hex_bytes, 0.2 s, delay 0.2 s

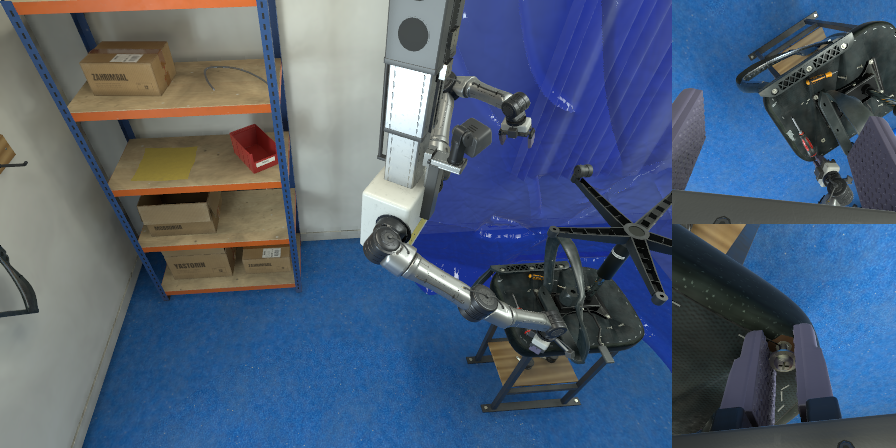R 760 1488 779, 0 100 0, -64 0 -77, 16. L 702 945 1372, 33 94 6, 78 -24 -58, 94. Base. Camera 1585, -1 72 70, 100 1 0

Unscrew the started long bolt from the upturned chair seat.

8008008007F78002B3DF5800800800800800800000800800800
